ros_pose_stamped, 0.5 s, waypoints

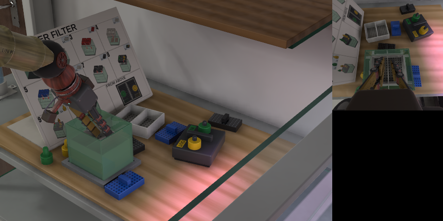R 520 173 969, 49 11 -86, 23 -97 0, 20. Base. Camera -44 -833 1681, 53 69 -50, 79 -61 0
pose: {position: {x: 0.5203, y: 0.1734, z: 0.9692}, orientation: {x: -0.959, y: -0.110, z: -0.259, w: 0.028}}
gripper: {position: 0.0200}
base: {forward: 0.0000, left: 0.0000, turn_left: 0.000}

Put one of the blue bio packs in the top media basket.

pose: {position: {x: 0.5021, y: 0.1496, z: 1.0392}, orientation: {x: -0.938, y: -0.223, z: -0.267, w: -0.006}}
gripper: {position: 0.0360}
base: {forward: 0.0003, left: -0.0003, turn_left: 0.000}
